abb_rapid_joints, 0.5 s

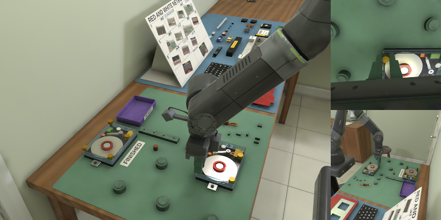R joints -18 34 103 -1 43 -166, 470 66 49, 0 -1 -100, 9 -100 1, 13. Torso joints 409. Base. Camera 320 575 616, 35 -73 -59, -91 -42 -2
MoveAbsJ [-18.3,34.4,102.8,-0.6,43.0,-166.2], vmax, fine, tool0;
g_MoveTo 13.1;
Set_torso [408.7];
Set_base [0.0,0.0,0.0];

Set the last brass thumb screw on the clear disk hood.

MoveAbsJ [-18.1,34.2,103.3,-0.4,42.5,-166.6], vmax, fine, tool0;
g_MoveTo 0.4;
Set_base [-0.1,0.2,0.0];
